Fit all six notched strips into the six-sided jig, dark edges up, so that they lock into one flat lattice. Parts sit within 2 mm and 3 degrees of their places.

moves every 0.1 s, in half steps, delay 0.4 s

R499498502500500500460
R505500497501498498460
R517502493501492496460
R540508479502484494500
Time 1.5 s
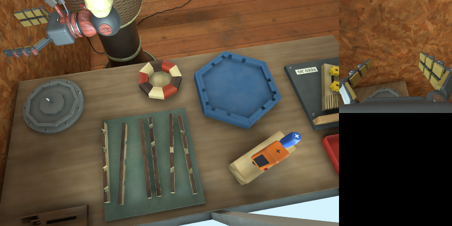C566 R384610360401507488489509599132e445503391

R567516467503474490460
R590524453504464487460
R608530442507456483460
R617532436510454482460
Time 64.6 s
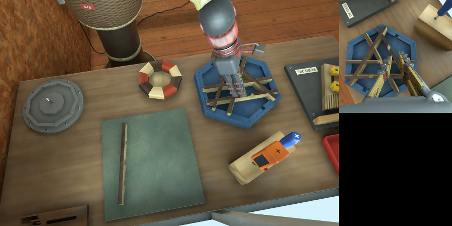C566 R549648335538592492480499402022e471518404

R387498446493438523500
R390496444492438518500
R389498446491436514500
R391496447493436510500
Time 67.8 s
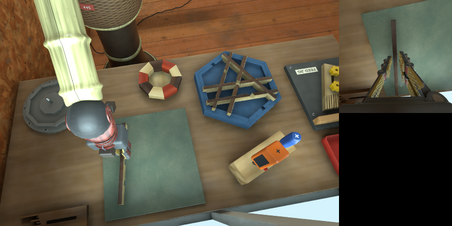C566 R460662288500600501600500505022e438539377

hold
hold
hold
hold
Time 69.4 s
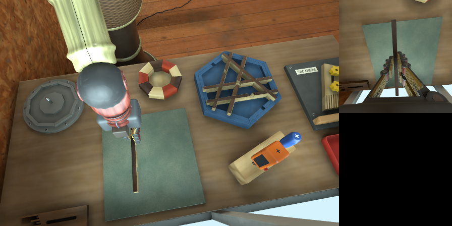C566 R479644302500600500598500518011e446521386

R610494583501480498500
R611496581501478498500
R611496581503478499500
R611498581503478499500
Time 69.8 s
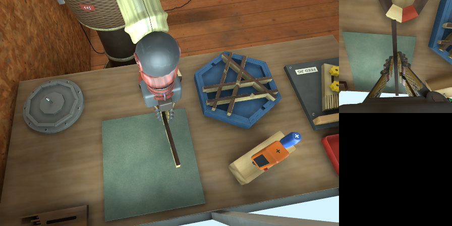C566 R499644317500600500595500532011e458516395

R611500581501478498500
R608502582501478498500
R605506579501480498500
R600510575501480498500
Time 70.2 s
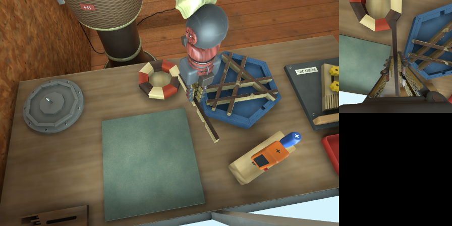C566 R526645336500600501588500548011e471515403

R583514564501484498500
R561510546501488498500
R533506527501494498500
R513502512
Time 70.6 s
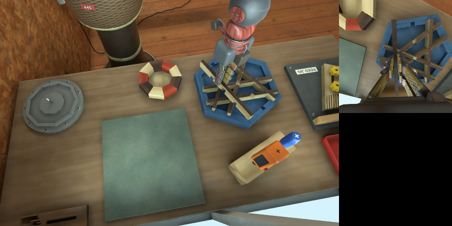C566 R548647352500600501579500561011e483518411

hold
R499496502498498499500
hold
R499496504500500500500
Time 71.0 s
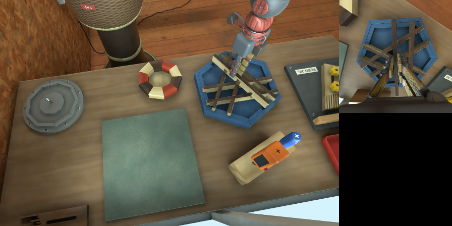C566 R555649357500600501577499564011e488521414

hold
hold
hold
R497496503501500498500
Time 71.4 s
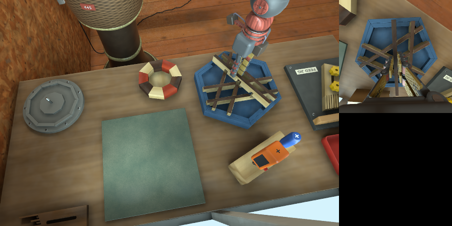C566 R555649357500600501577499564011e488521414

R496500505501500496500
R497502503
R497504503
R499506502
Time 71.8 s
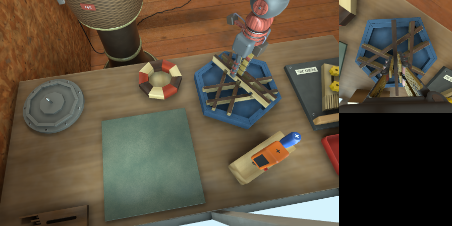C566 R555649357500600501577499564011e488521414

R499506504
R499506504
R497506503
R497506503
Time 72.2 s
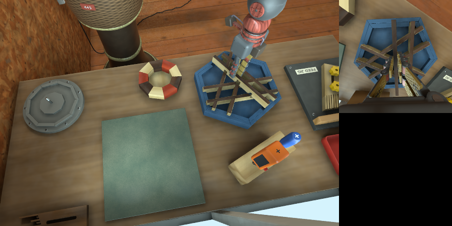C566 R555651357502600502577498564011e488522413

R497506501
R497506503
R497506503
R499506504
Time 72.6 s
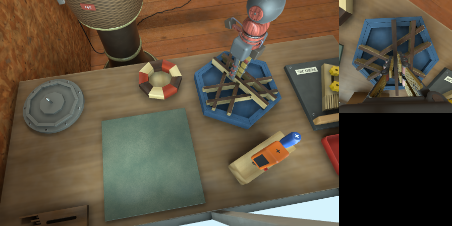C566 R555653357502600502577498564011e488524413

R497506503
hold
hold
hold
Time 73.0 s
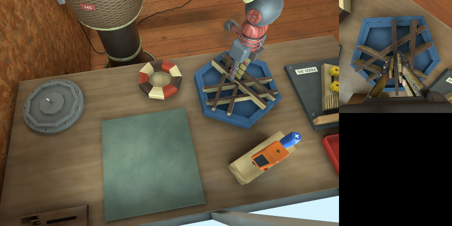C566 R555656357502600502577498564011e489525413

hold
hold
R497498503
hold
hold
R497498503502500501510
R497498503502500501507
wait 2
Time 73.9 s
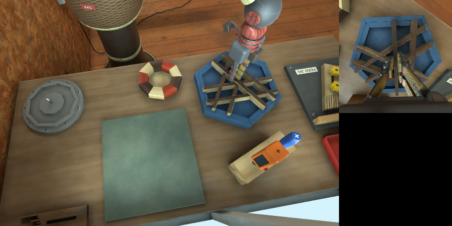C566 R555656357502600502577497564011e489525413

hold
hold
hold
hold
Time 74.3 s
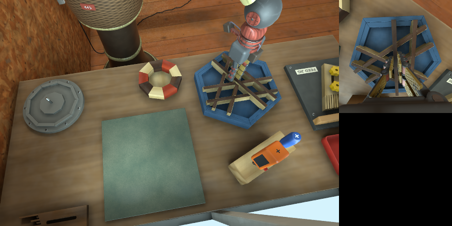C566 R555656357502600503577497564015e489526412

R499494504
R499484504
R494478500
R486480491
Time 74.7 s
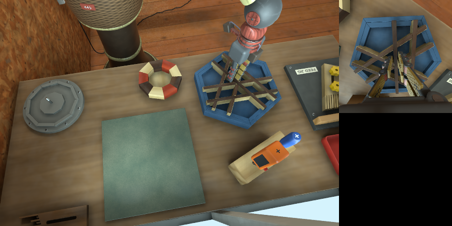C566 R555656357502600502577497564018e489526412

R482492490
R486502491
R491510495
R494512498
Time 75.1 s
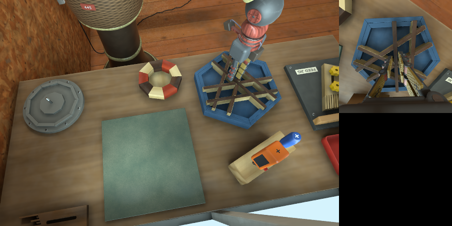C566 R554654356502600503577497564018e488524412

R497508501
R499502504498500499500
hold
hold
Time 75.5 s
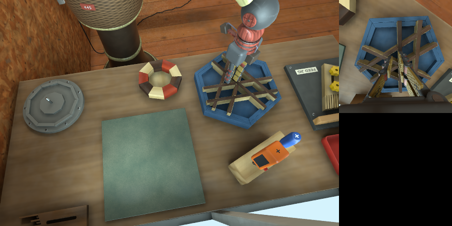C566 R552656355502600503577497564018e487525411

hold
R497492503
R497478503501500496532
R493452508504500489500
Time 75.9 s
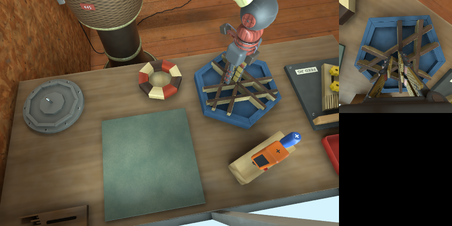C566 R552656355502600502577498564018e487525411

R488426513505500478500
R481404521509500465500
R476396530513500452500
R473400533516500442500
R471416533519500441500
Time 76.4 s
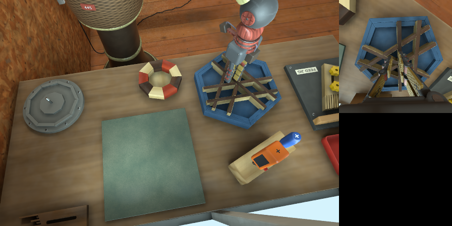C566 R552650355507600503576493564018e483516413

R476440530517500445500
R481460526513500452500
R488480519509500463500
R492490512507500477500
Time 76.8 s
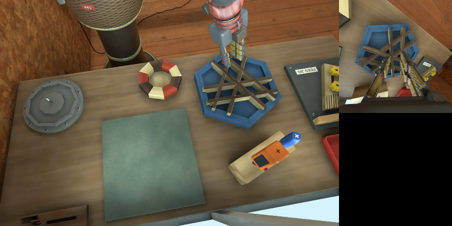C566 R546630361541591511568461562040e464500416

R496496507
R497496503501500496500
hold
hold
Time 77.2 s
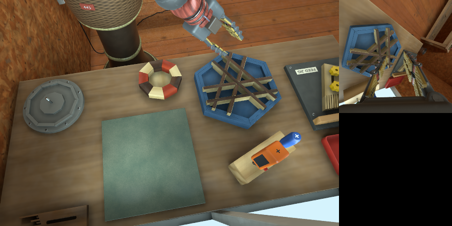C566 R543624365567572518552437557050e455501417

hold
hold
hold
hold
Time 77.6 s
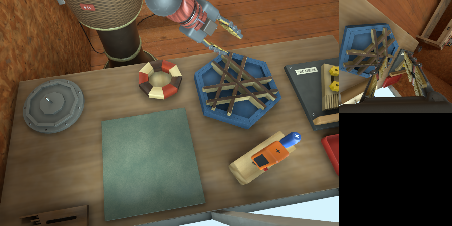C566 R543624365568571519551435557050e454502417

hold
hold
hold
hold
